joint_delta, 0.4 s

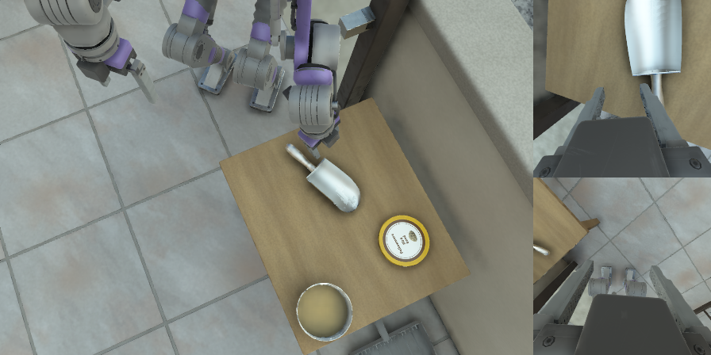R joints -21 16 102 -4 79 21, 443 4 312, 0 0 -100, 0 -100 0, 80. L joints 17 36 150 -10 82 50, 328 357 71, -12 21 -97, 89 -40 -20, 50. Torso joints 129. Camera 673 343 975, -24 -9 -97, -35 93 0

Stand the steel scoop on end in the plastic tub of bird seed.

L444494485442480575500
